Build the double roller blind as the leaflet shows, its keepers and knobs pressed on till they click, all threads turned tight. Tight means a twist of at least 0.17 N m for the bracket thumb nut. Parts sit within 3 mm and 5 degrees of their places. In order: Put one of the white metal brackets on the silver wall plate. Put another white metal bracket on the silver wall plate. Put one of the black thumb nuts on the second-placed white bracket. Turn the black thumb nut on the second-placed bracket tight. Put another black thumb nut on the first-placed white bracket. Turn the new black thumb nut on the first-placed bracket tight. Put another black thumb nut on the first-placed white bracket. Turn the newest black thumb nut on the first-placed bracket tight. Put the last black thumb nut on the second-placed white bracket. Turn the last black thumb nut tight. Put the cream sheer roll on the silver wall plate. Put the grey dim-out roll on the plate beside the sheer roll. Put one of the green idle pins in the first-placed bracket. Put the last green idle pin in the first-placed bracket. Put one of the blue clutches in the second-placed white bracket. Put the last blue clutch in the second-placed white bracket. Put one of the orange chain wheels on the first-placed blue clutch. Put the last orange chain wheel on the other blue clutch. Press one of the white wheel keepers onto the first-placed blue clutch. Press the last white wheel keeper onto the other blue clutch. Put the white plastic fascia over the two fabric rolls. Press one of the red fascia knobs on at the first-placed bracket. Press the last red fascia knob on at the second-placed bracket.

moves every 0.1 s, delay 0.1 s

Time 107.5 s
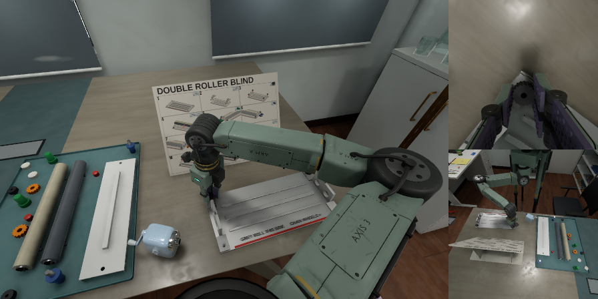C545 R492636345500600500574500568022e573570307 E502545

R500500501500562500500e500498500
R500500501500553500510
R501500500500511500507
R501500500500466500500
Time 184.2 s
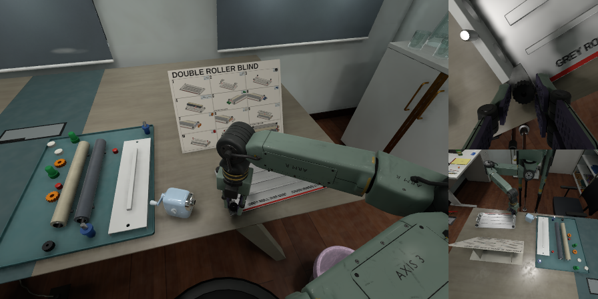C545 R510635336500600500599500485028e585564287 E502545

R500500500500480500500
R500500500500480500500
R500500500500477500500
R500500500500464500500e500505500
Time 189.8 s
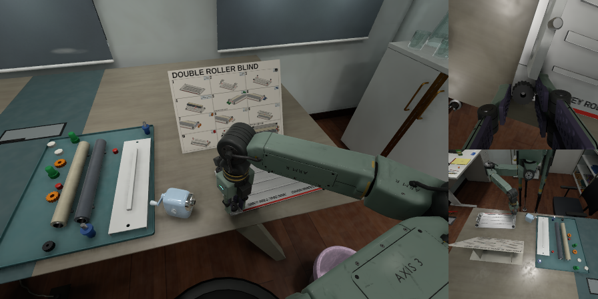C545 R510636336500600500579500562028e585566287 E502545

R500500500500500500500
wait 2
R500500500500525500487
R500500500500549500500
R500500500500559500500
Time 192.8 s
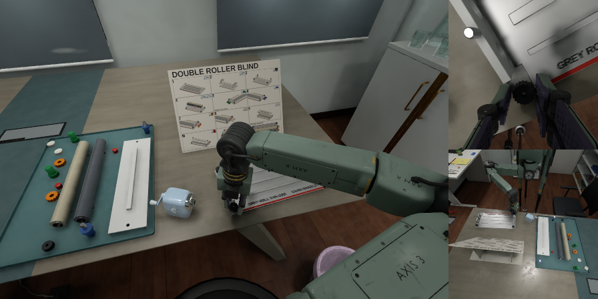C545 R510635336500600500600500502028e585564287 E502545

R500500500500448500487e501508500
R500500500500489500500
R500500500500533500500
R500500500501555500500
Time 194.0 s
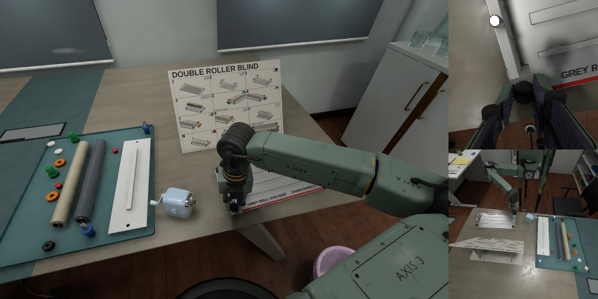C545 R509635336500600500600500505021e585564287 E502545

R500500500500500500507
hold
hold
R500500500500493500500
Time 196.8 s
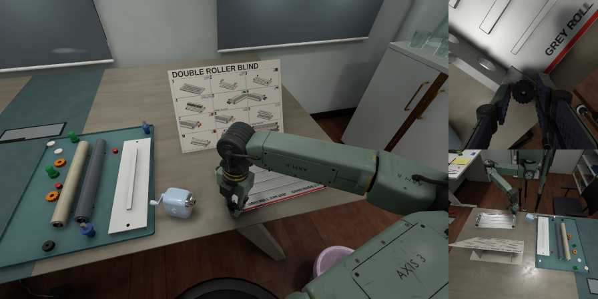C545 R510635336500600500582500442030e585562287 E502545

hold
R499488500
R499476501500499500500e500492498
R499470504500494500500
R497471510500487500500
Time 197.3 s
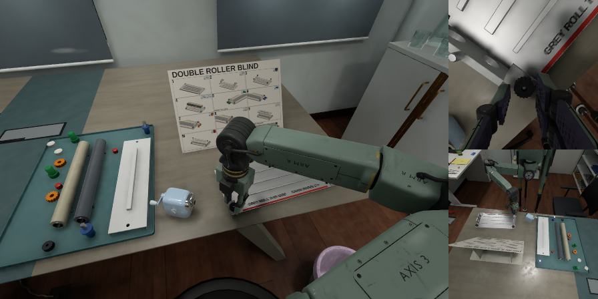C545 R509629337500600500583500444030e584559287 E502545

R494475519500476500500
R492480526500467500500
R491487529499463500500
R491492529500463500500
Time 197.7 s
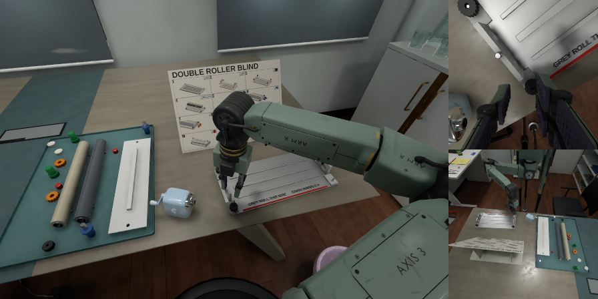C545 R507619345500600500598500479030e580558295 E502545

R491496528500463500500
R491498529501462500500
R491502529501462500500
R491506529500463500500e486514522
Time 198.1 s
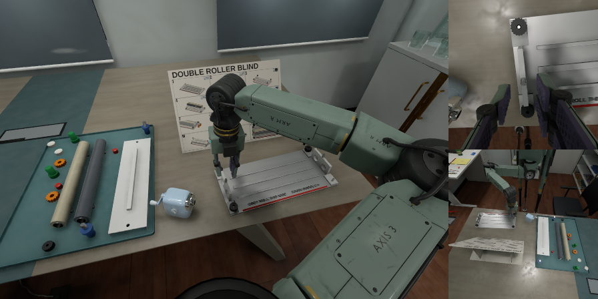C545 R503617358500600500594500533030e574561304 E502545

R491511528500463500500
R491514527501465500500
R493513521501472500500
R495511515501480500500
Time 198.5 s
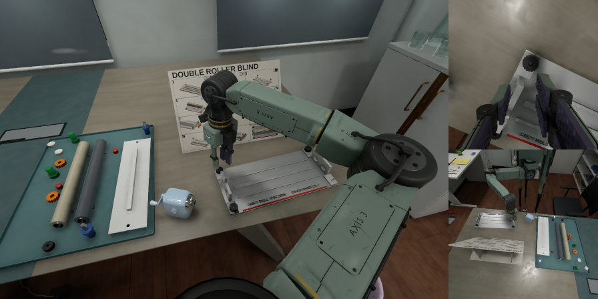C545 R499622369500600499565501576030e568566312 E502545

R498506508501490500500
R500502503501497500500
R500500500
hold
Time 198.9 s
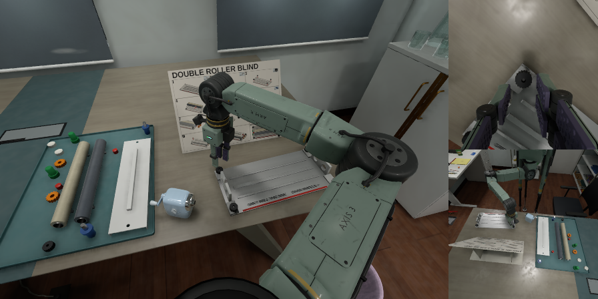C545 R498625372500600500554500584030e567567314 E502545

R500501500500500500500
R500508500
R500515500
R500519500
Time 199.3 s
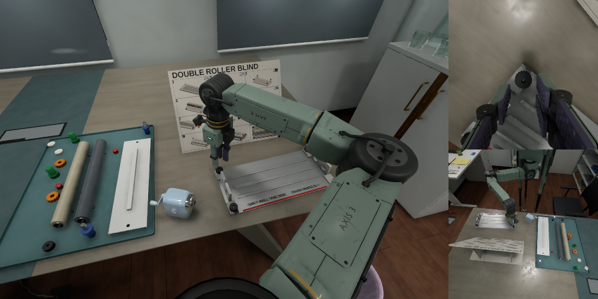C545 R498627372500600500554500584030e567569314 E502545

R500519500
R500517500
R500514500
R500508499
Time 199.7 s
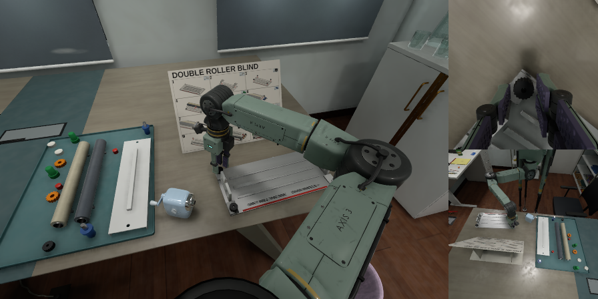C545 R498634372500600500554500584030e567572314 E502545

hold
R500500500
hold
R500500501500500500478
hold
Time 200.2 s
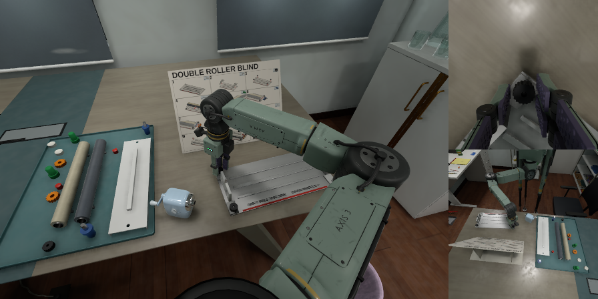C545 R498636372500600500554500584029e567573314 E502545

hold
hold
hold
hold
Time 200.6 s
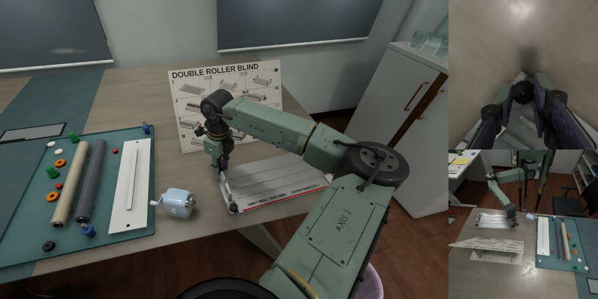C545 R498636372500600500554500584022e567573314 E502545

R500500500500502500500
R500500500500511500500
R500500500500520500500
R499500501501526500500
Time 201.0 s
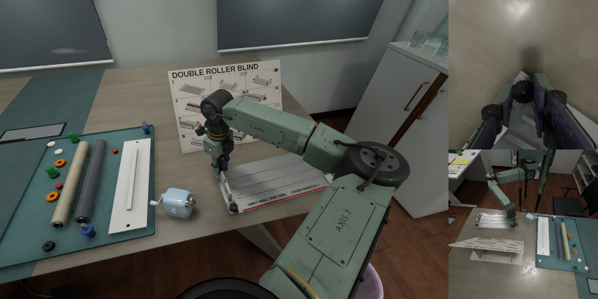C545 R498636372500600499566500575022e567573314 E502545

R499500501501526500500
R500500500500492500500
hold
hold
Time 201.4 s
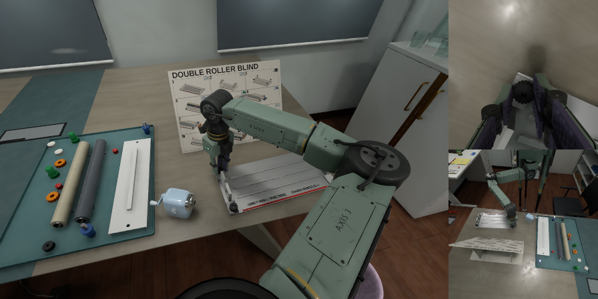C545 R498636372500600500568500573022e567572314 E502545

hold
hold
R500500500500500500510
R500500500500500500508
hold
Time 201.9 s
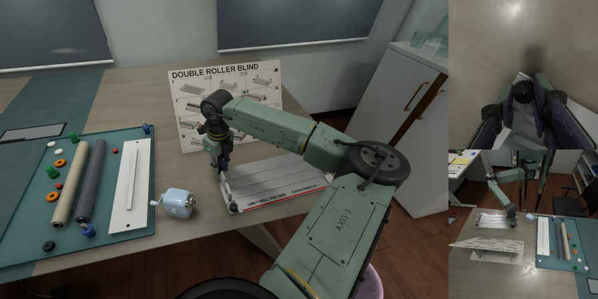C545 R498636372500600500568500573027e567572314 E502545

hold
hold
hold
R500488500
R499476499500500500510
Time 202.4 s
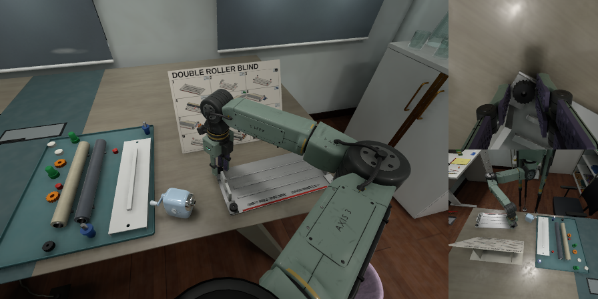C545 R498634372500600500568500573029e567571314 E502545

R493470495
R485471491499501500500
R471473484499503500500
R460475478500504500500
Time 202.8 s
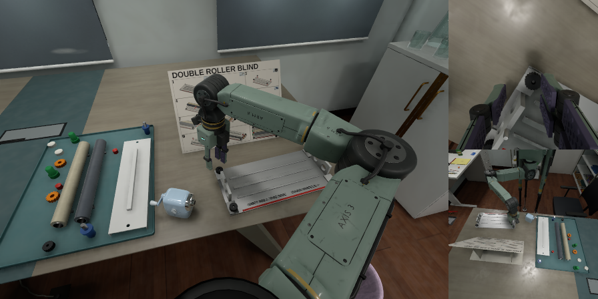C545 R492622368500600499569501572040e565564315 E502545

R454478474500504500500
R452481473500505500500
R449484472500505500500e473490519
R449488471499505500500
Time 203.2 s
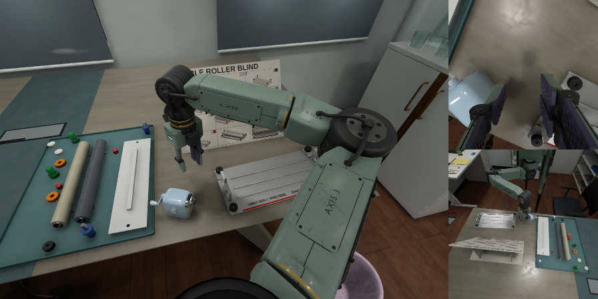C545 R471613357500600500574500567039e555559323 E502545

R450491472499505500500
R450493471500505501500
R449495471500505501500
R449496471500504500500
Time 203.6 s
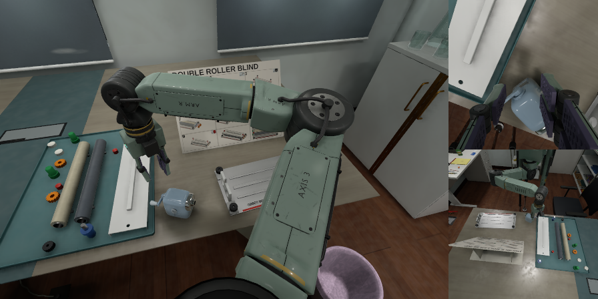C545 R450610345500600500579500561039e539554330 E502545

R448499471500504500500
R450501472500505501500
R450503471499505501500
R449504471499505501500
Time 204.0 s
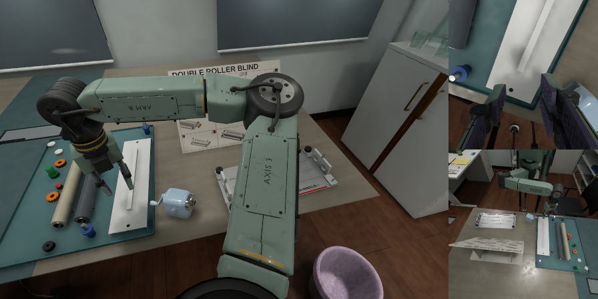C545 R428610332501600500583500556039e518551336 E502545

R449507471500505501500e448501505
R451509472501505501500e449505503
R451513472500504501500e448506500
R452516473500504500500
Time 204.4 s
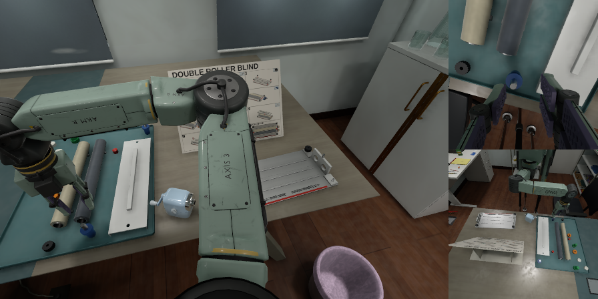C545 R407614320500600500587500550039e496552337 E502545

R453519473500504500500
R457520476500504501500
R468517482500503501500
R478512488500502501500
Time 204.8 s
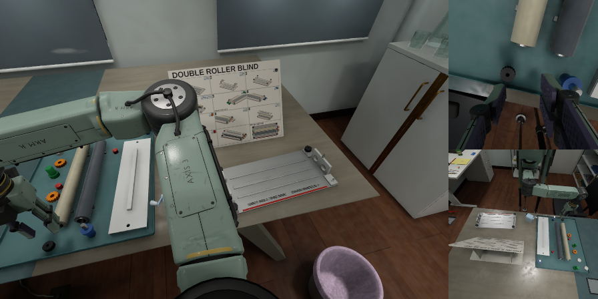C545 R389622310501600499589499545039e476555334 E502545

R490505495
hold
hold
hold
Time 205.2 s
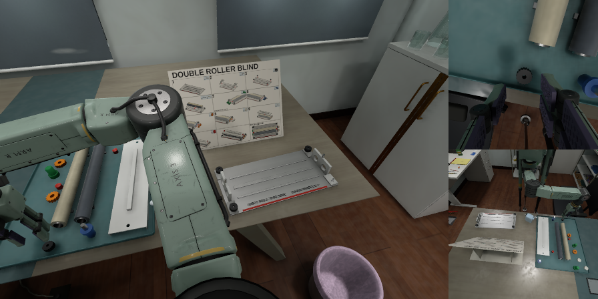C545 R387623309500600499590500544039e473556333 E502545

R501514500
R501527500
R501529500501501500500
R501523500
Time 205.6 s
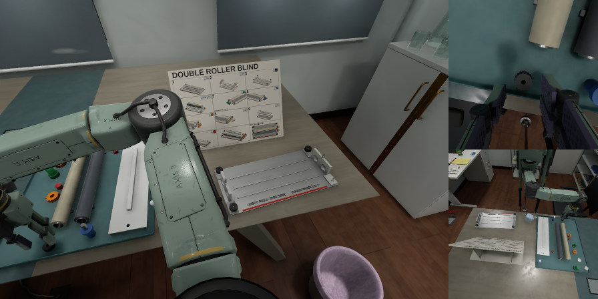C545 R387632309500600500590500544039e473560334 E502545

R501519500
R500516500
R500509500
R500503500
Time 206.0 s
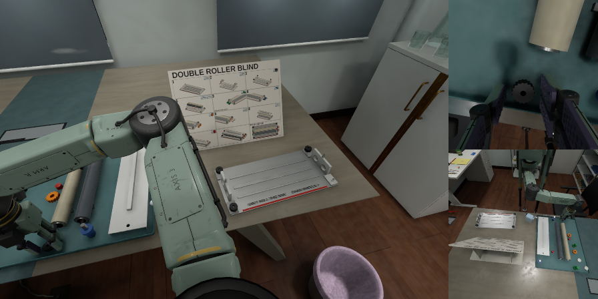C545 R387638309500600500590500543040e473563334 E502545

hold
R500500500500500500460
hold
hold
hold
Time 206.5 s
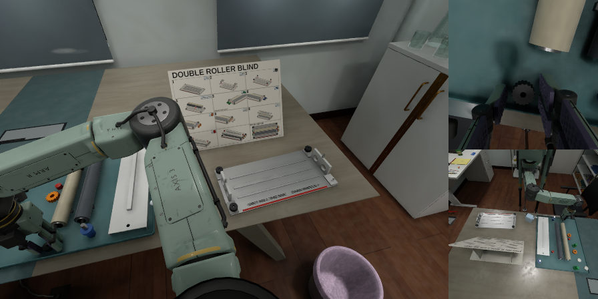C545 R387638309500600500590500543029e473563334 E502545

hold
hold
hold
hold
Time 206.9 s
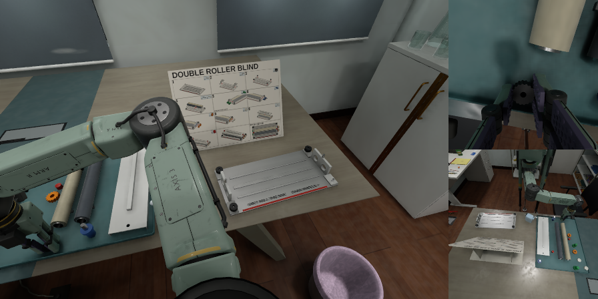C545 R387638309500600500590500543021e473563334 E502545

hold
hold
R501488500
R504475501
R515467504500499500500
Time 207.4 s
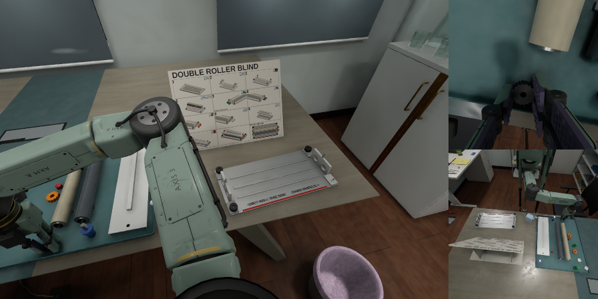C545 R387635309500600500590500543021e474560334 E502545

R528467508
R539465511499499500500
R545464512499499500500
R547466513500498499500e549485503
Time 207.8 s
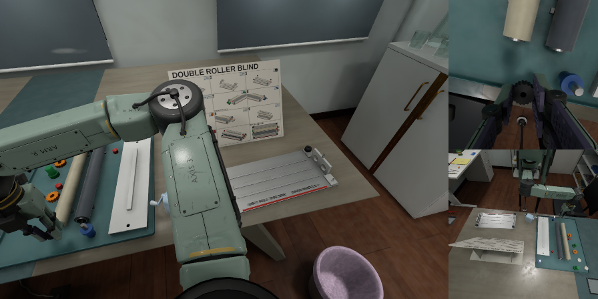C545 R400620312499600500589501545021e490552336 E502545

R549466513e550486500
R549469513499499499500e551489497
R551472514499499499500
R554474515499498499500
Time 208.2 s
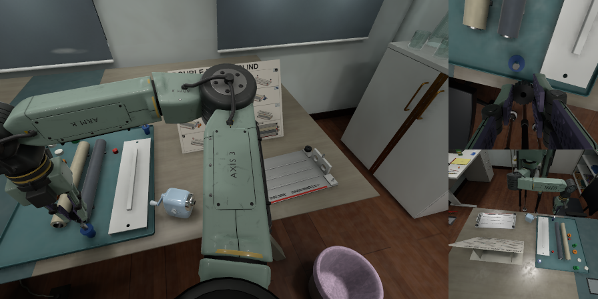C545 R421606317499600500589501547021e513546335 E502545

R553477514500498499500
R555480515500498499500
R557483515e555505483
R556486515499499499500
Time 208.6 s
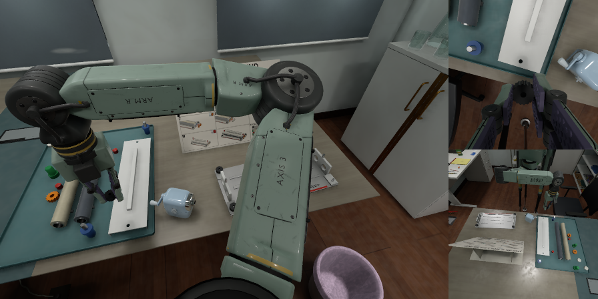C545 R444597324499600500587501549021e537546329 E502545

R556487515499498499500
R557489515500498499500
R558490516500498499500e549498463
R559492516e546498460
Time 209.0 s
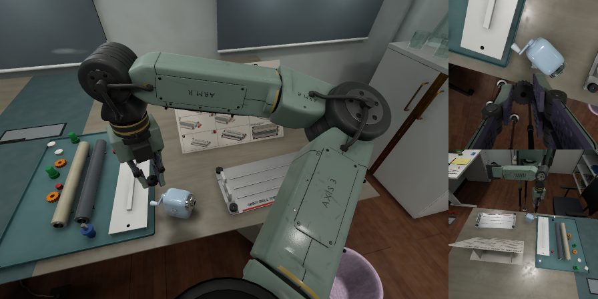C545 R468592330499600500586501551021e559549317 E502545

R559493516500498499500e542496457
R557496515e536497457
R559498516500498499500e533495454
R558499516e527495456
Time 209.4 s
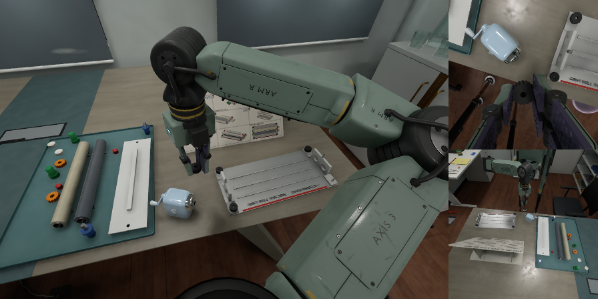C545 R492589336499600500585501553021e575548298 E502545

R558501515500499499500
R558503515500498499500e519501463
R558505516e516500465
R557507515500499500500e513505471
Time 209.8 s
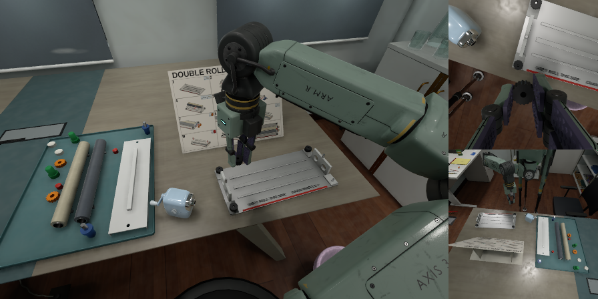C545 R517590343500600499583501556021e583548281 E502545

R557509515500498500500e510503474
R557511515e507499476
R556513515501499499500e506504482
R556516515501498499500
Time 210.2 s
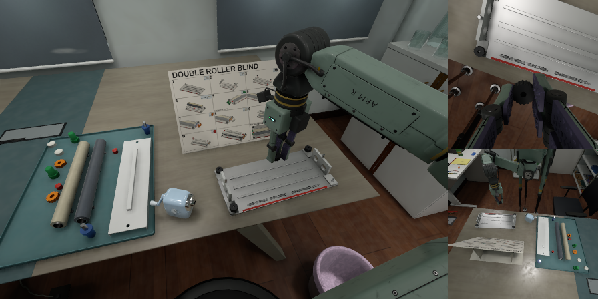C545 R542594349499600499582501557021e587550272 E502545

R555519515
R553523514500499499500
R553526514501499499500
R551530514501498499500
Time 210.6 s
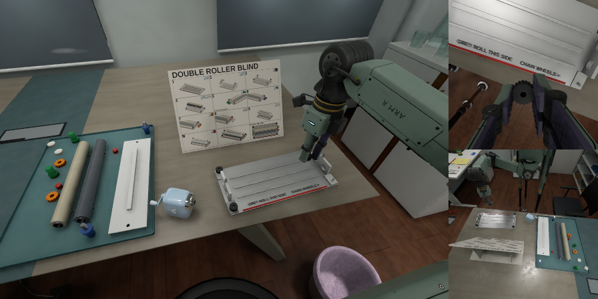C545 R565602355499600499581501559021e590557269 E502545

R549532514
R547533514500498499500
R543531513
R534524510501499499500
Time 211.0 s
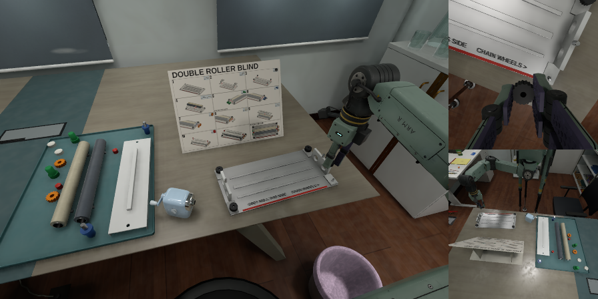C545 R585615360499600499579501562021e590564271 E502545

R523516507
R510507504
hold
R499501501
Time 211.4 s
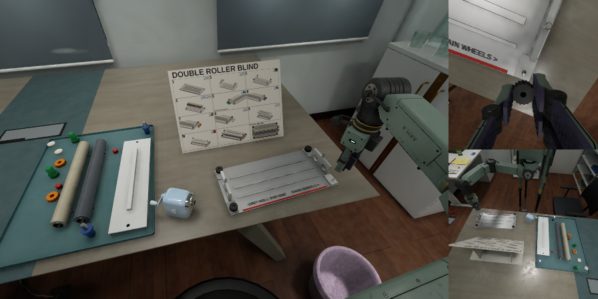C545 R594621362500600500579500562021e590566272 E502545

hold
R499502500
R499509500
R500517500
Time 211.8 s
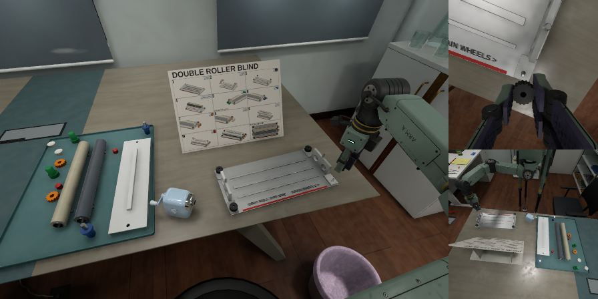C545 R594622362500600500579500562021e590567272 E502545

R500521500
R500520501
R499517500
R500512500
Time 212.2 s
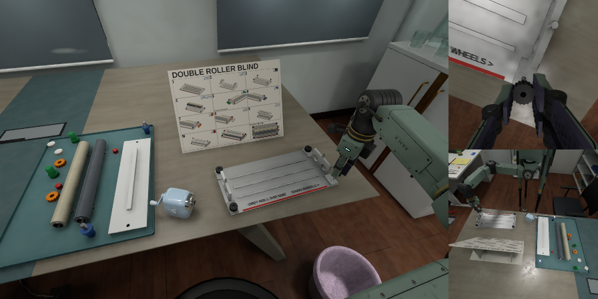C545 R594630362500600500579500562021e591571272 E502545

R500506500
hold
hold
hold
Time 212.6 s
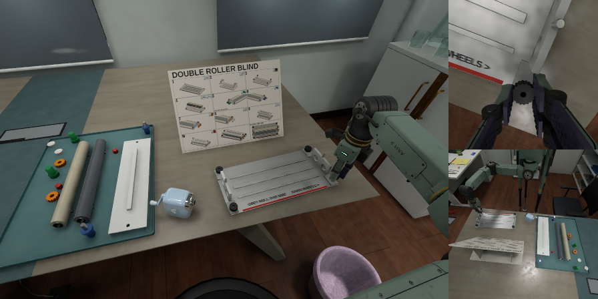C545 R594632362500600500579500562021e591572272 E502545

R500501500
R500504500
R500506500
R500506500
R500505500
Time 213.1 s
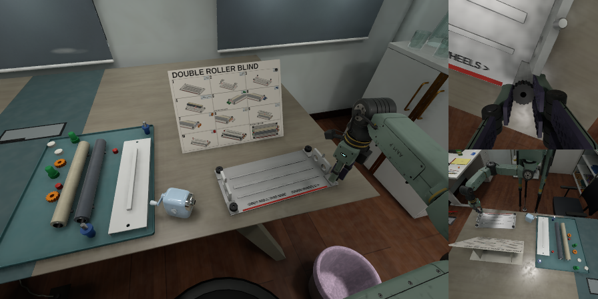C545 R594634362500600500579500562021e591573272 E502545

R500506500
R500505500
hold
hold
R500503500500525500500
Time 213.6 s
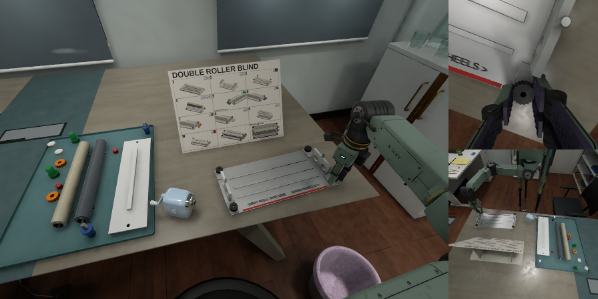C545 R594635363500600500579500562021e591573272 E502545

R499503501500550500500
R499503501500561500500
R500503501500557500500e500504501
R500503501500544500500
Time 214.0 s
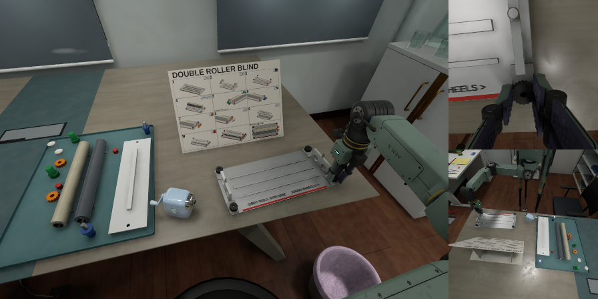C545 R594636363500600500600500499021e591573272 E502545

R500503501500529500500
R500503501500522500500
R500503501500521500500
R500503501500520500500
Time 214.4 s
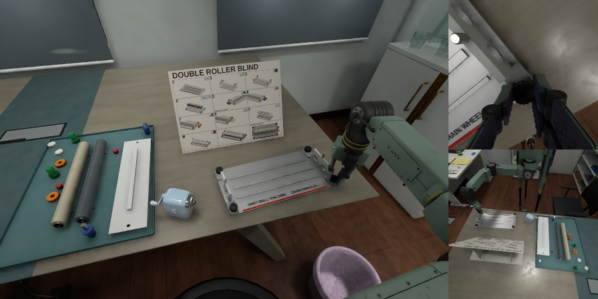C545 R593636363500600500590500457021e591574272 E502545

R501503501500515500510
R501503501500488500507
R500502501500458500500
R500499500500442500500
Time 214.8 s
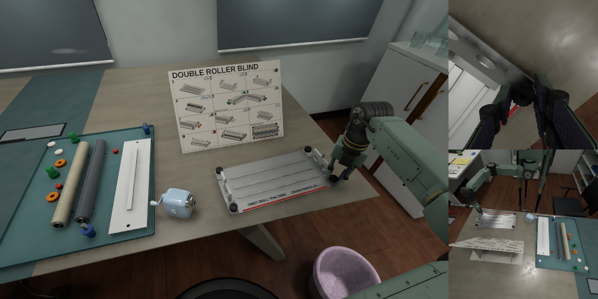C545 R594637363500600500591500459029e591574272 E502545

R500499500500440500500
R500500500500440500500
R500500500500447500487
R500500500500489500500
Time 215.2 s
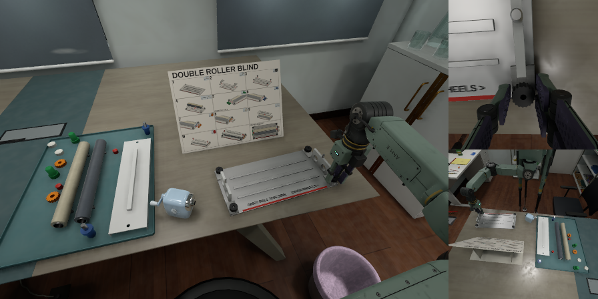C545 R593637363500600500590500543028e591574272 E502545

R500500500500533500500
R501500500500556500500e500501501
R501500500500560499500
R500500500500561499500
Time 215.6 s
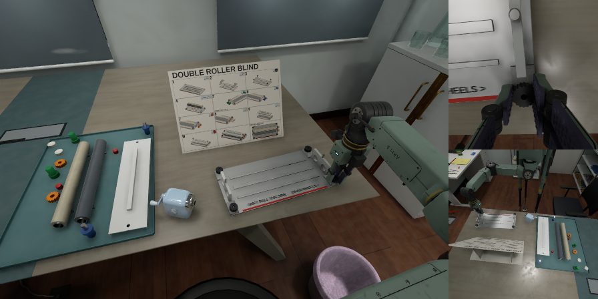C545 R593636363500600500600500498021e591573273 E502545

R500500500500552500510
R500500500500511500507
R500499500500466500500
R500500500500444500500e501504499
